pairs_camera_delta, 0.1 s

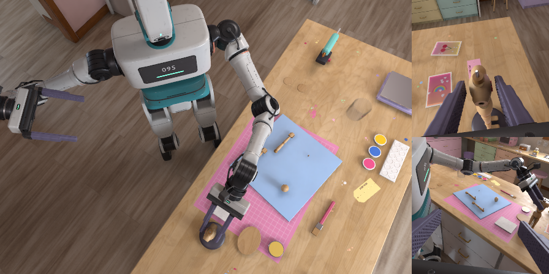R -406 -59 841, 93 12 34, 1 93 -37, 128. L 15 323 902, -40 85 35, -83 -49 24, 48. Base. Camera 1208, -5 -38 -92

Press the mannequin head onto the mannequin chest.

R: position x=+0 y=+0 z=+0 | L: position x=+5 y=-13 z=-12 grip=+19
